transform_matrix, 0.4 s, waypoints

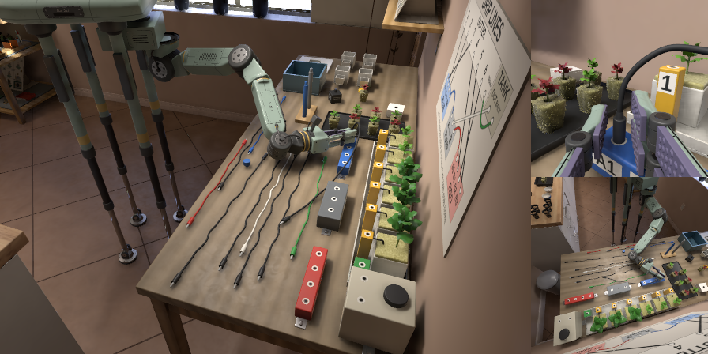R 865 -425 61, 96 28 -5, 28 -96 3, 21. Base. Camera 534 -1446 724, 4 78 -63, 100 -6 -1
matrix: 0.041 0.277 0.960 0.865 0.042 -0.960 0.275 -0.425 0.998 0.029 -0.051 0.061; gripper: 0.021
base: 0.000 0.000 0.000

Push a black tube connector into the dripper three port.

matrix: 0.228 0.308 0.924 0.820 0.098 -0.951 0.293 -0.433 0.969 0.024 -0.247 0.077
